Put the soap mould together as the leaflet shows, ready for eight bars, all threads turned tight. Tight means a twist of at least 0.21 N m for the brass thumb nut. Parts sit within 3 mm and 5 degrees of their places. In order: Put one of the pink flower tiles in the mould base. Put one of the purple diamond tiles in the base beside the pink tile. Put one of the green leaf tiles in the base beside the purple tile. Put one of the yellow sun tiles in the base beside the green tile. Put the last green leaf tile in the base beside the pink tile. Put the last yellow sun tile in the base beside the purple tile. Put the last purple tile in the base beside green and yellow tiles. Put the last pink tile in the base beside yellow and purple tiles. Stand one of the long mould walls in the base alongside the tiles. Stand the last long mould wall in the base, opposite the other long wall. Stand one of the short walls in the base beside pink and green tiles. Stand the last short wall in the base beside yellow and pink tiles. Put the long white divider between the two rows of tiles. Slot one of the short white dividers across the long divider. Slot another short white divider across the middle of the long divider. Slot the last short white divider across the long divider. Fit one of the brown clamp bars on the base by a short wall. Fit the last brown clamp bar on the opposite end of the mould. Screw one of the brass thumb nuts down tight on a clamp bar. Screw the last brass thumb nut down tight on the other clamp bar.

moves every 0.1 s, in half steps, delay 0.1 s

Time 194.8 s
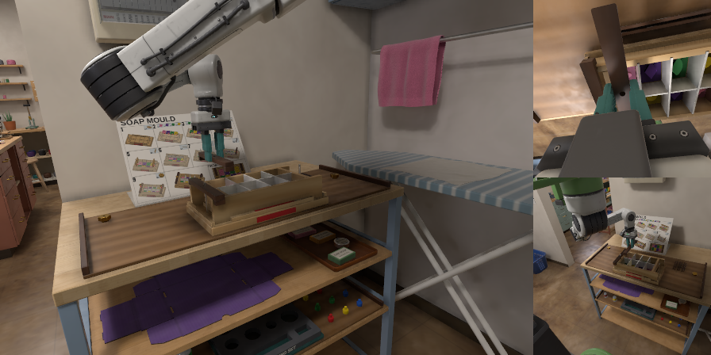C515 R468541461499600500584501554023e444491385

R623510538e524520581
R623512538e535528585
R621512539e530506594
R621514537e532496598
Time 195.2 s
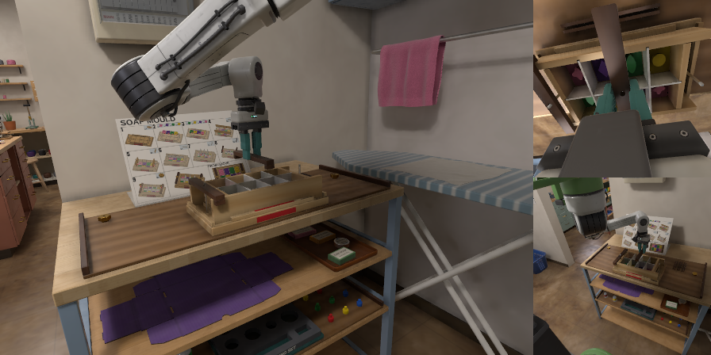C515 R494544469500600500584500554023e450494403

R615512535e543502593
R607512532e552516580
R578508526e541514556
R547506516
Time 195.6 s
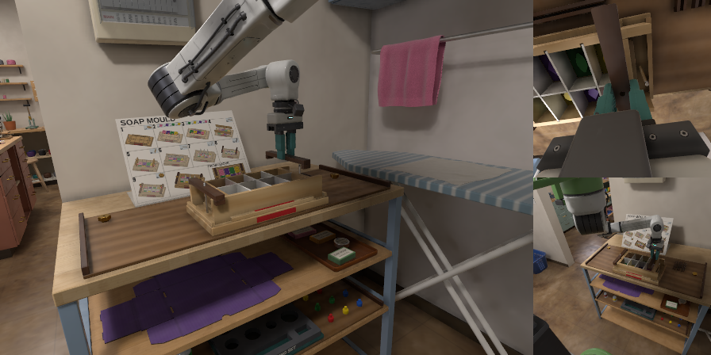C515 R517546476500600500584501554023e459496420

R521502508
R511500504
hold
hold
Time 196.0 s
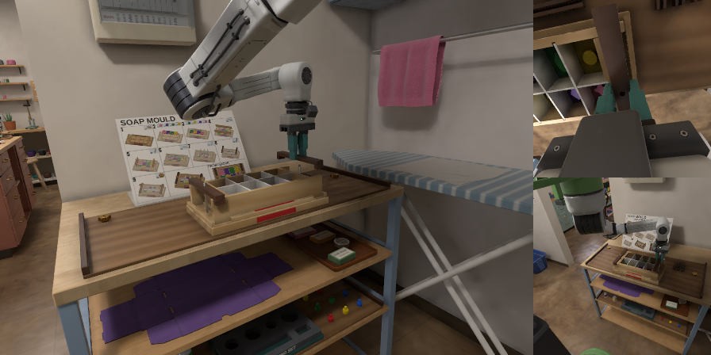C515 R522547478500600500584500554023e461497423

hold
R502502499
R502506499
R503510497
R501510497
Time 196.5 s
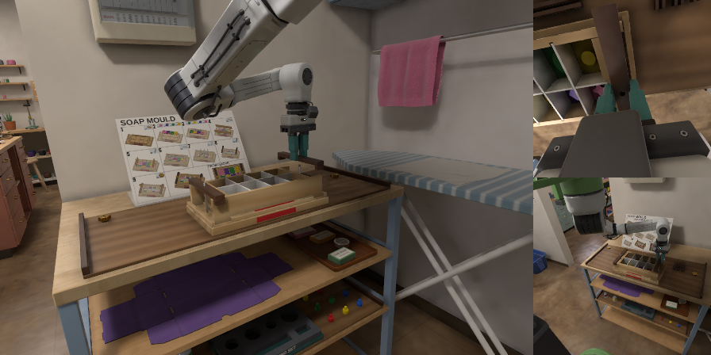C515 R522548478500600500584500554023e461497422

R502510499
R502510499503500501500
R501512497503500503500
R501510497505500502500
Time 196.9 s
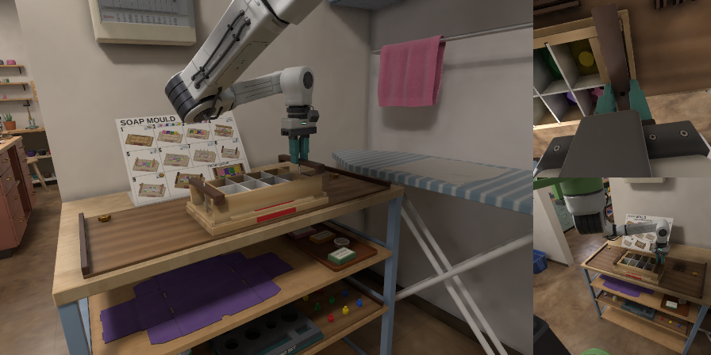C515 R522551478499600501584500554023e462498421

R502510499
R500510500501500502500
R500508500
R500506500
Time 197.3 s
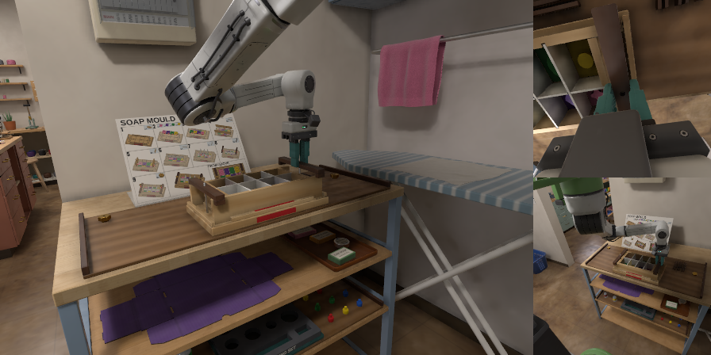C515 R522553478498600503584500554023e462499421

R500506500499500498500
R500508500
R500510500497500497500
R500512500
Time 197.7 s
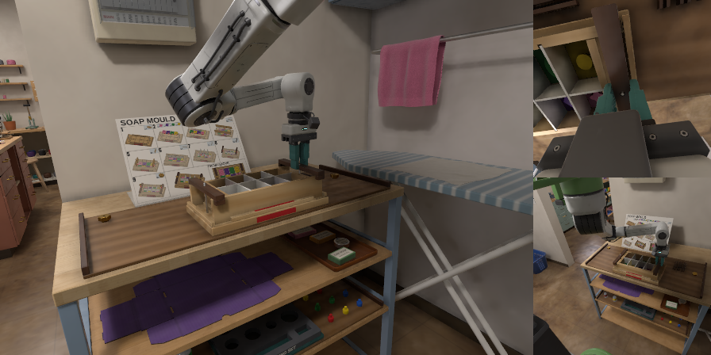C515 R522555478499600501584500554023e462500420

R500510500
hold
hold
R500502500500500500511
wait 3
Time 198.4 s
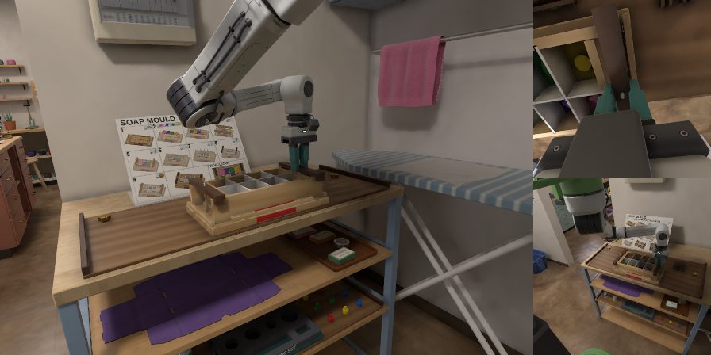C515 R522556478500600501584500554023e463501420

hold
hold
hold
hold
R502480499
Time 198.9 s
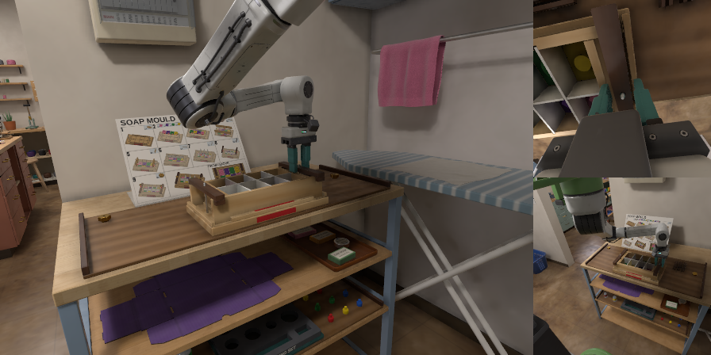C515 R522556478500600501584500554034e463501420

R502460499e492480512
R503454503
R508460512
R521474528
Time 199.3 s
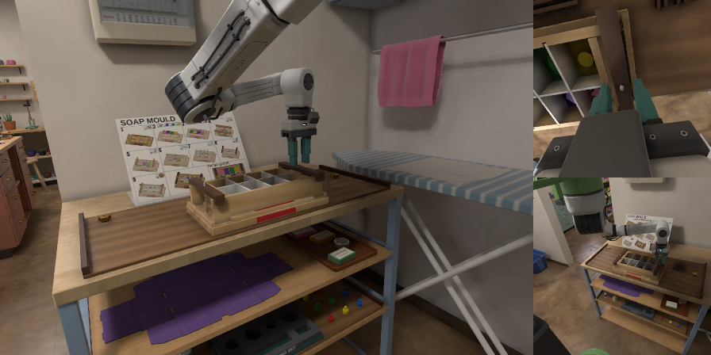C515 R523549478500600501584500554034e462497423

R535492548500498500511
R555514572
R567530588500498500500e572494579
R576544597500498500500e586492582
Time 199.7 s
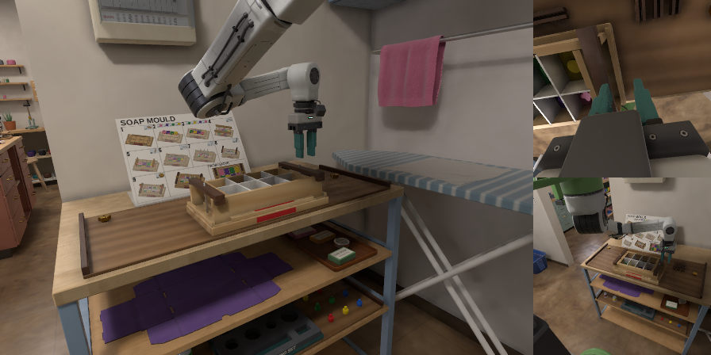C515 R532549490500600500584500554039e473496436

R577552601500496500500e597492577
R580558602e608490571
R577560601502498499500
R569556592
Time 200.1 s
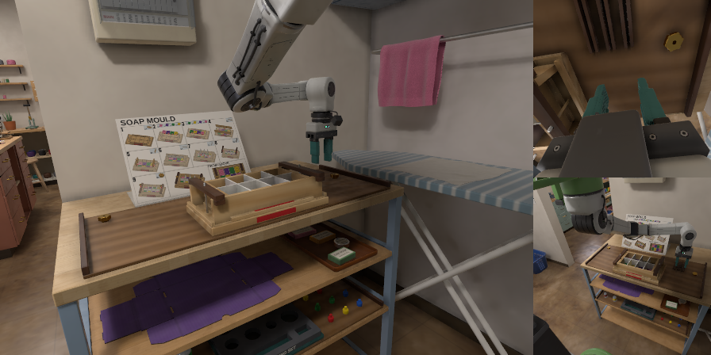C515 R548560511500600499583501556045e495494452

R557552577504498500500
R540540554
R524528533
R510514517
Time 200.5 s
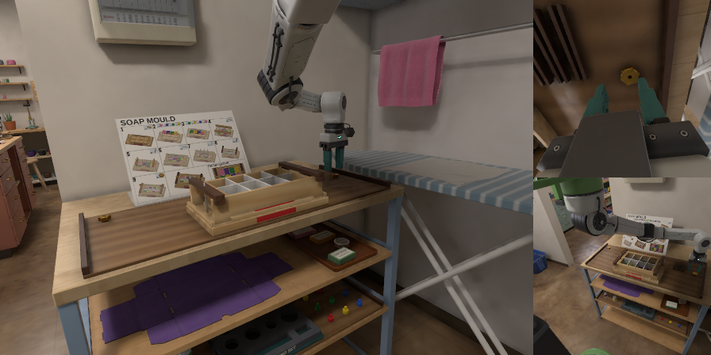C515 R558569524500600500582501557045e513492459

hold
hold
hold
hold
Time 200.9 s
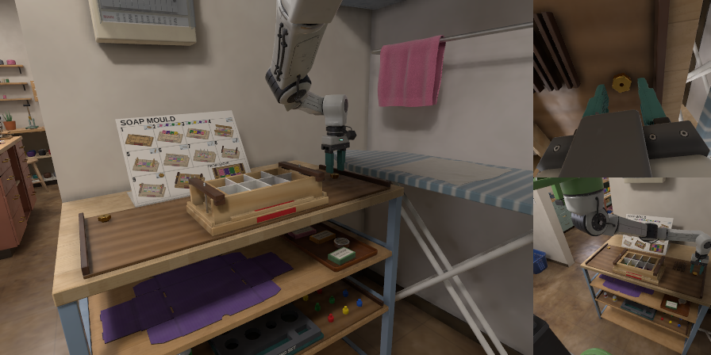C515 R559571526500600501582500557045e515491459

R498506501
R498514501
R498522501
R498526501498502501500
